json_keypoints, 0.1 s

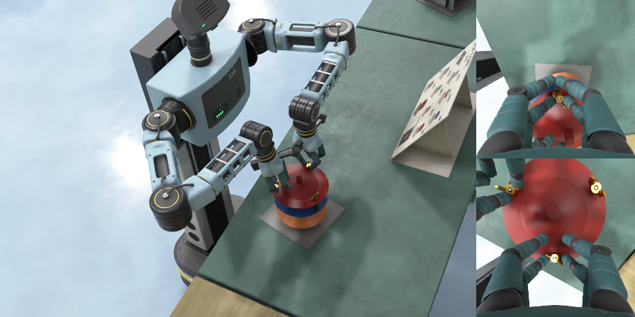R 366 -101 973, 18 14 -97, 62 -78 0, 18, tips 19 -17 131, 19 17 131, -19 17 131, -19 -18 131. L 390 22 967, 1 5 -100, 100 -9 0, 0, tips 18 6 130, 19 -7 130, -19 -6 130, -19 19 132. Base. Camera 1009 -954 2292, -46 49 -74, 81 57 -13
{"right": {"points": [343.3, -118.1, 1090.1, 353.6, -86.2, 973.3, 377.4, -115.9, 973.4], "thumb": [18.5, -17.3, 131.1], "index": [18.6, 17.0, 131.4], "middle": [-18.6, 17.4, 130.9], "ring": [-18.6, -17.5, 130.9]}, "left": {"points": [389.3, 15.5, 1086.6, 400.2, 20.7, 966.8, 380.3, 22.6, 966.8], "thumb": [18.5, 6.0, 130.4], "index": [18.6, -7.1, 130.3], "middle": [-18.6, -6.3, 129.8], "ring": [-18.6, 19.4, 132.0]}, "base": [0.0, 0.0, 0.000]}

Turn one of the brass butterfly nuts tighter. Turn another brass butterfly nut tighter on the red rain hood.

{"right": {"points": [341.9, -115.5, 1086.4, 362.2, -92.1, 969.6, 373.1, -117.8, 969.7], "thumb": [18.5, -12.3, 131.1], "index": [18.6, 11.0, 131.4], "middle": [-18.6, 12.4, 130.9], "ring": [-18.6, -14.9, 130.9]}, "left": {"points": [388.6, 15.6, 1086.3, 399.4, 20.9, 966.5, 379.5, 22.8, 966.4], "thumb": [18.5, 5.0, 129.4], "index": [18.6, -4.0, 128.6], "middle": [-18.6, -5.0, 128.8], "ring": [-18.6, 10.3, 129.1]}}
